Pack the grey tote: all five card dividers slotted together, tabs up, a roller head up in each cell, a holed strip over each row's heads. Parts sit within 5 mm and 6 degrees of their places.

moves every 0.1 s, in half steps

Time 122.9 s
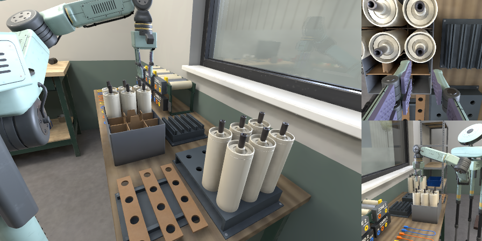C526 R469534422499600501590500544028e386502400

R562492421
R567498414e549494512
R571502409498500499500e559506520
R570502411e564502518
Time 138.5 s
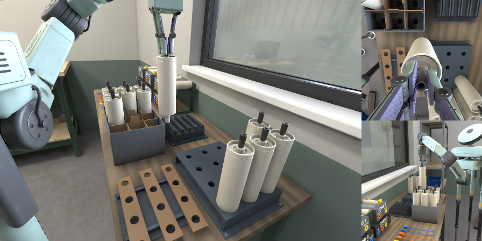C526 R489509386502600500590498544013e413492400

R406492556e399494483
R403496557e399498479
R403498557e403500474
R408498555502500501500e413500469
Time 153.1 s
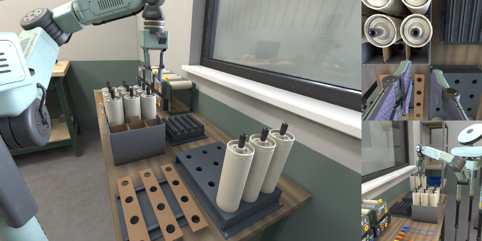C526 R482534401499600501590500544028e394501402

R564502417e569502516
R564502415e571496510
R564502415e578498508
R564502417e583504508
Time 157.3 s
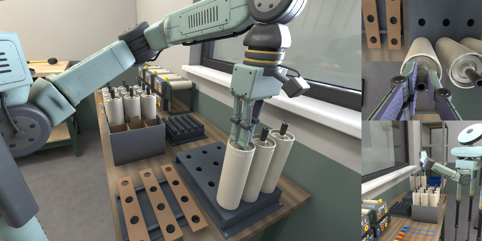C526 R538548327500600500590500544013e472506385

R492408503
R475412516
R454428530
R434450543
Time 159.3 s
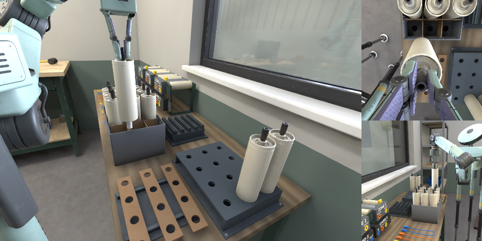C526 R459512378500600500590500544013e381495394

R435508542499500502500e427506461
R462518526e456510481
R482526514e476516495
R494518504e490512503
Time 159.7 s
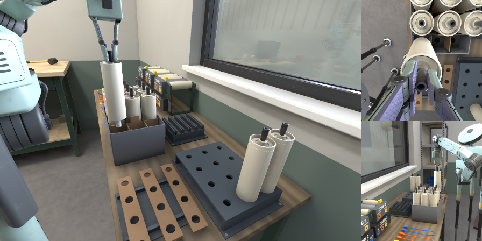C526 R449516384499600500590501544013e370498389

Re497504501
hold
hold
R502508501
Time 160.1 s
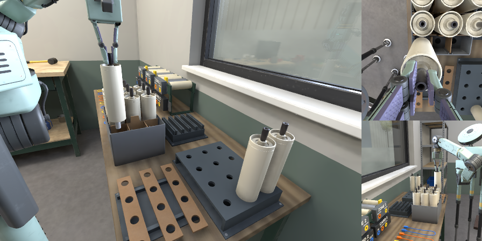C526 R449517384499600500590501544013e370498389

R502518501
R503524499
R501524498
R500524500
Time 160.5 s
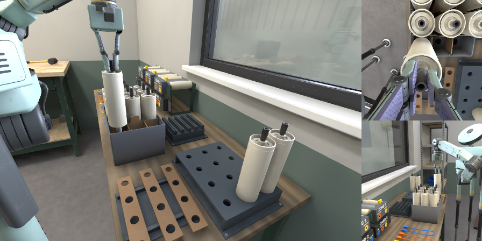C526 R449523384499600500590501544013e369501390

R500524500
R500524500
R500524500
R500524500
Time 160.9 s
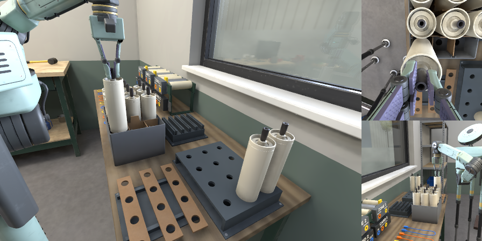C526 R449529384499600500590501544013e367503391

R500526500
R500536500
R500548500e489518502
R500562500
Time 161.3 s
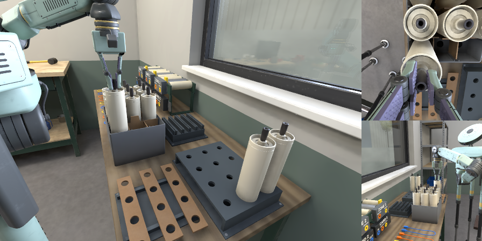C526 R449538384499600500590501544013e366507392

R498566499
R498558499
R500544500500500500515
R500524500
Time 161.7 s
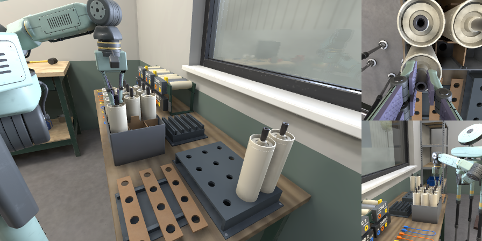C526 R449550384499600500590501544015e363513393

R500506500
hold
hold
hold
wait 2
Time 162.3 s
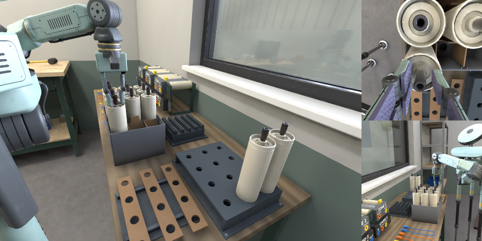C526 R449550384499600500590501544028e363514394

R500478500
R503454499
R508434497
R518428492
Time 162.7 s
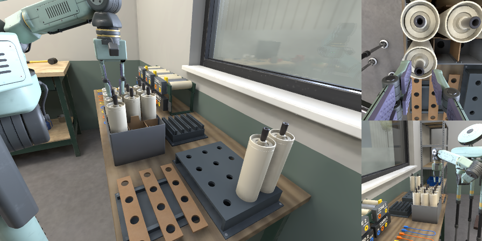C526 R450540384499600500590500544028e365509393

R544446480e545446500
R568470468e564440505
R586490460e587460525
R599498454e614490550
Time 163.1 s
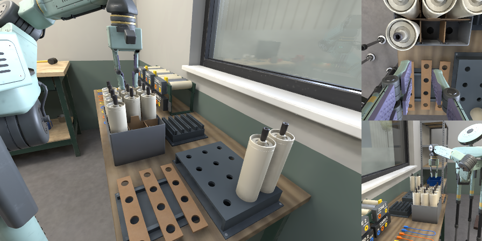C526 R465534377499600500590501544028e379499395

R601502453e626504552
R601502453e629508543
R599502454e627510531
R601502453e628508519
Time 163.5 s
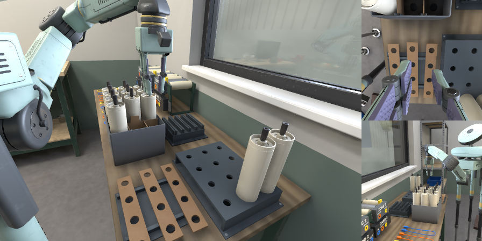C526 R487534366498600500590501544028e407499404

R601504453e626510507
R599502454e618512498
R601502455
R599502454
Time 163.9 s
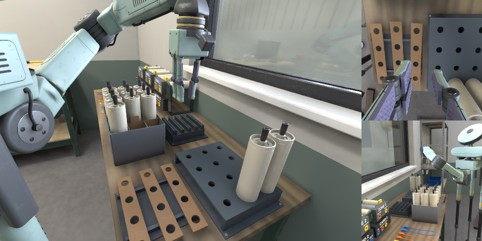C526 R508534356498600500590502544028e433500402

R599502454500500496500e607514472
R603502456e610524469
R600506457
R601504455
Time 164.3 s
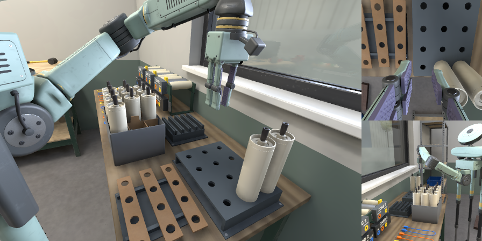C526 R527535348499600500590501544028e456502394

R601502453
R597502458
R587506463
R572512468
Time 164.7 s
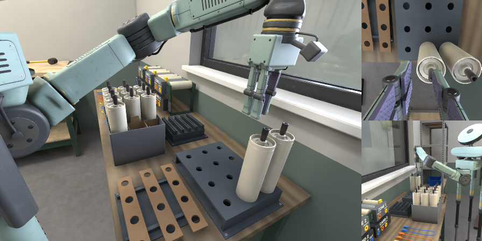C526 R548535338499600500590501544028e473502380

R548524482
R524532492
R508522501
R502508501
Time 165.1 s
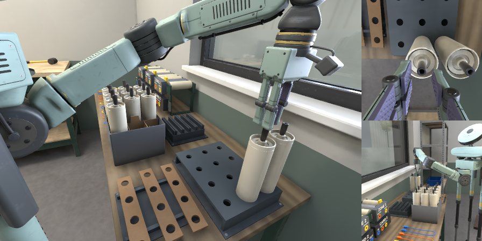C526 R554540335500600500590500544028e478505376

hold
hold
hold
hold
R499520502
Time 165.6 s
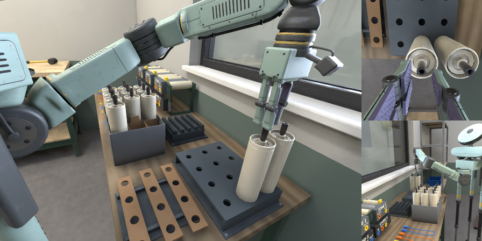C526 R554540335500600500590500544028e478505376

R499540502
R499546502
R501540498
R499524497
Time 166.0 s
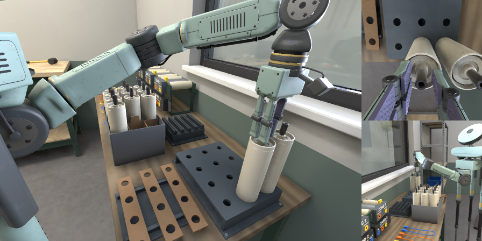C526 R554549335500600500590500544028e478509379

R500508500
hold
R500500500500500500472
hold
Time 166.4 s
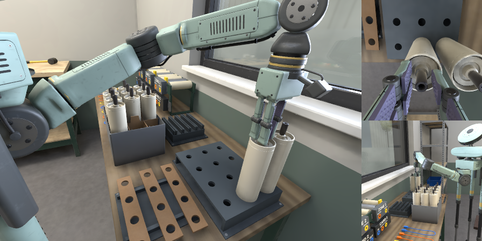C526 R554550335500600500590500544025e478509380

R500500500
hold
hold
hold
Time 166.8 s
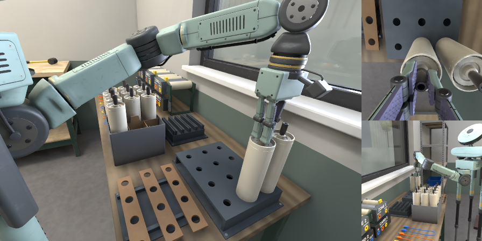C526 R554550335500600500590500544013e478509380

hold
hold
hold
hold
R500478500
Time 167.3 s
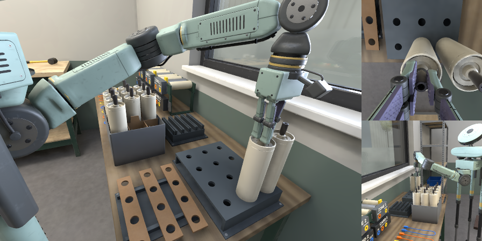C526 R554550335500600500590500544013e478509380

R500454500
R497426501
R492408503
R475412514
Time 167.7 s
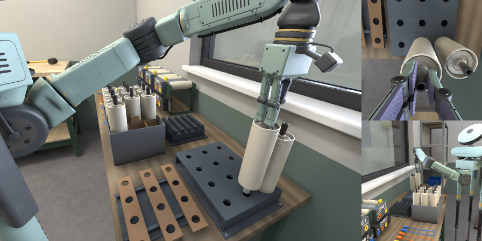C526 R554536336500600500590500544013e478503376

R453428527
R432450545
R418466552
R410476556
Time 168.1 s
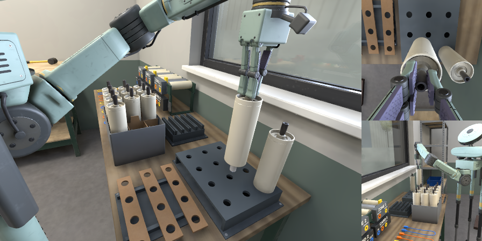C526 R540525344501600500590499544013e466498383

R410480556
R410480556
R410480556
R410478556
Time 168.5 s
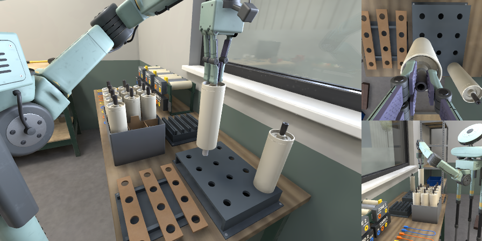C526 R524521354501600500590499544013e448497395

R410478556501500503500
R413480555
R410480556e412502524
R410478556e399490513
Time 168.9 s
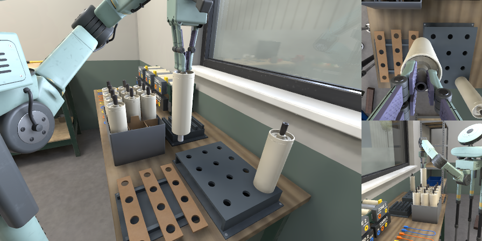C526 R502516368500600500590500544013e430498402

R412478556499500502500e393482500
R410480556e390482492
R410484558e390486486
R410490556e396492482
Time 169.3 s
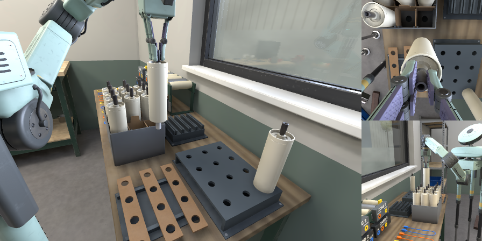C526 R486513378500600500590500544013e407494401

R413496555e400496477
R422502547e413502475
R435506542e429506479
R458518525e454512491
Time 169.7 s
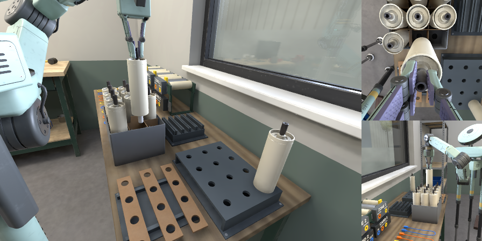C526 R468513389500600500590500544013e388495396

R480526514
R494518504
hold
R501498498
hold
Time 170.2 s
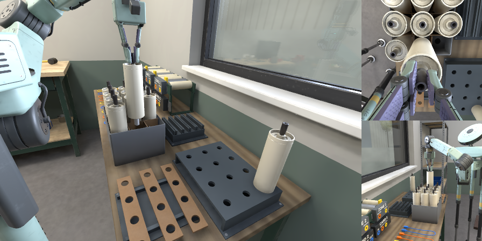C526 R464517392499600500590501544013e384497397

hold
hold
R500508500
R500518500
R500524500
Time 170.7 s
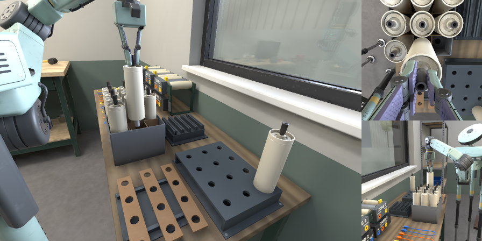C526 R464519392499600500590500544013e384498397

R500524500
R500524500
R500524500
R498524499
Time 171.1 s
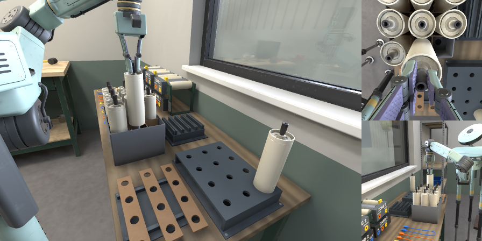C526 R464524392499600500590500544013e382501398

R498524499
R500524500
R500526500
R500536500
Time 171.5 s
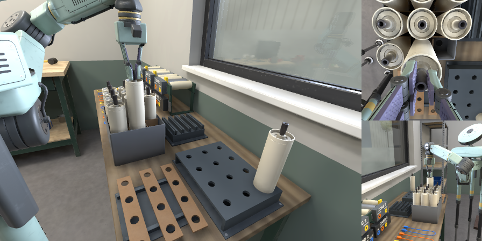C526 R464531392499600500590500544013e381504399

R500548500
R501562498
R500568500
R500560500e489524506
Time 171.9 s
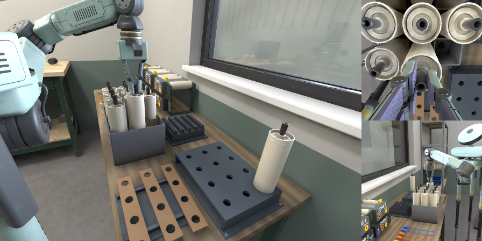C526 R464542392499600500590500544013e379510402

R500548500500500500515e490514503
R498524499e496506500
hold
hold
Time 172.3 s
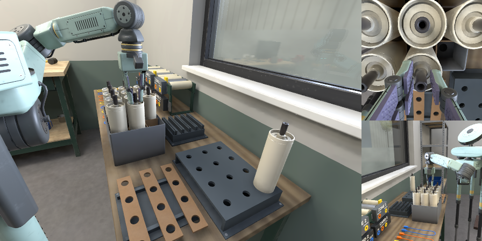C526 R464550392499600500590500544027e377512402

R500500500
hold
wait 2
R500478500
R501454498
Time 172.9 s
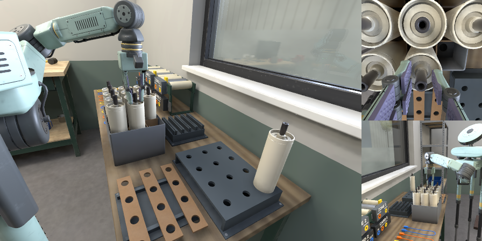C526 R464550392499600500590500544028e378512402

R508432495
R520428493
R546446481
R570470469
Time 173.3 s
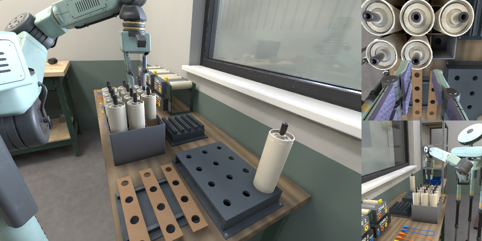C526 R469535390500600500590500544028e385504401

R588490461
R599498454e608486520
R601502455e614502522
R601504455e619514520
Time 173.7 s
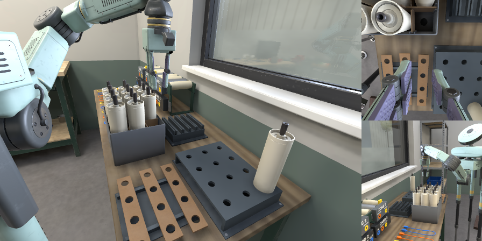C526 R489534380499600500590501544028e406499404

R601502453e616506505
R601502455e608498492
R603502456e613510490
R603504454e613514483
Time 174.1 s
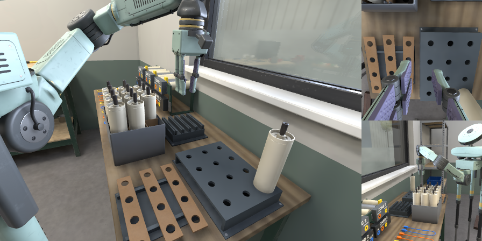C526 R510534370499600500590501544028e432501403

R603504454
R603502454
R598502456
R603502456
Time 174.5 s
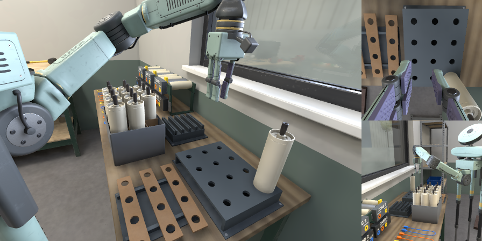C526 R532534360499600500590501544028e454501394

R603502456
R601502455
R601504455
R602504457
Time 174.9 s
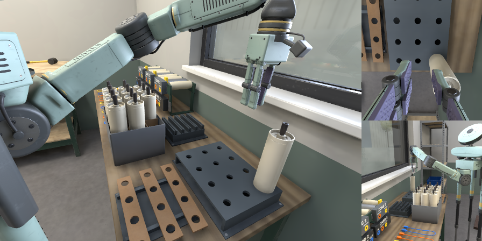C526 R554535350498600500590501544028e474502379

R590508461
R574512468
R548522480
R524530492
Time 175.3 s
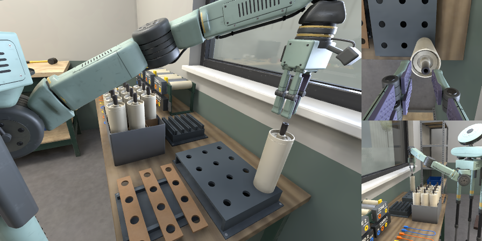C526 R569537343498600500590501544028e487506363

R510524502
R503510503499500497500
hold
hold
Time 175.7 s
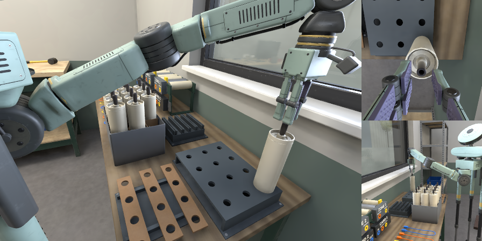C526 R570540343500600500590500544028e487507364

R500520500
R499540497
R500546500
R500538500
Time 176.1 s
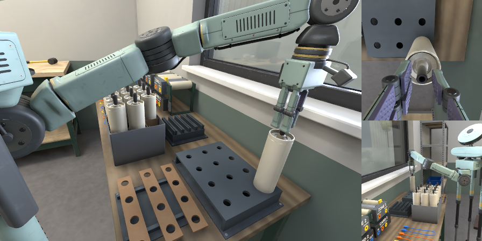C526 R570547343500600500590500544028e487510368

R500524500
hold
hold
R500498500500500500472
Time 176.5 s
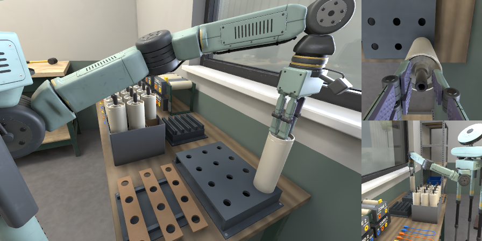C526 R570550343500600500590500544028e487511369

hold
hold
hold
hold
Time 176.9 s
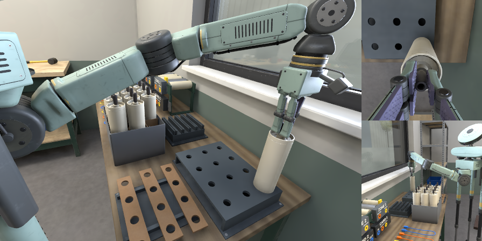C526 R570550343500600500590500544013e487511369

hold
hold
hold
hold
hold
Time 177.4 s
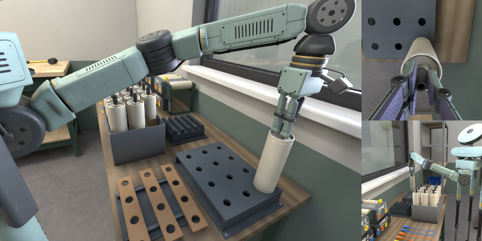C526 R570550343500600500590500544013e487511369

R500480500
R500456500
R498424499
R490406503
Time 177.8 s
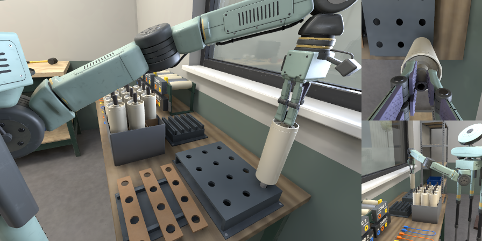C526 R570541343500600500590501544013e487508365

R473410515
R452426531
R430450544
R417468550
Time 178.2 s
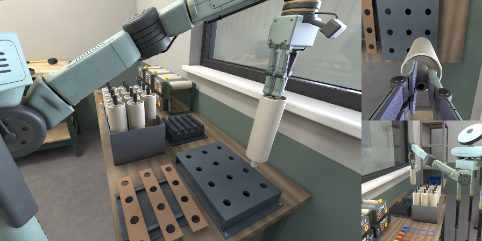C526 R559525350500600500590500544013e480500369

R410476556
R408478557
R408480555
R408480555
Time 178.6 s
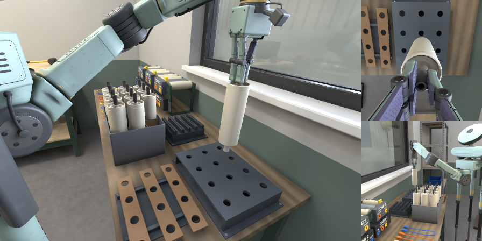C526 R542521360501600500590499544013e462496385

R411478554
R408478555501500503500
R408478555
R410480556
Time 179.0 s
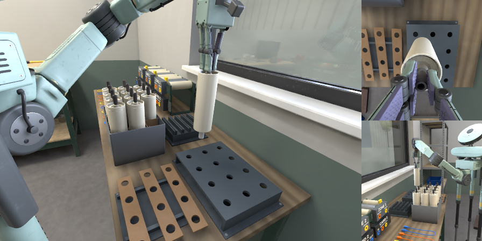C526 R520517374500600501590500544013e444495395

R410480556
R408480557e412498522
R411480554e408492512
R409484553e404490504
